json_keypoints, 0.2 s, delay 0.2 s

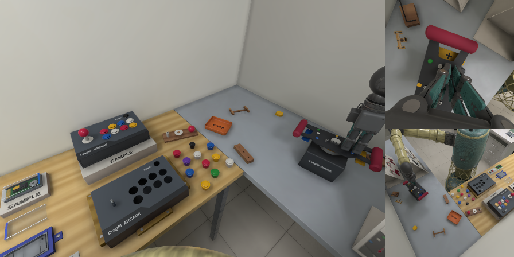R 693 -347 153, -4 -11 -99, -94 34 0, 7. Base. Camera 130 28 576, 71 26 -65, 34 -94 0
{"arm": {"points": [697.9, -333.2, 272.1, 706.1, -351.2, 153.0, 680.6, -341.9, 152.9]}, "base": [0.0, 0.0, 0.000]}

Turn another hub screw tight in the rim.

{"arm": {"points": [694.5, -330.7, 272.5, 686.4, -347.7, 153.4, 677.0, -325.3, 153.3]}}
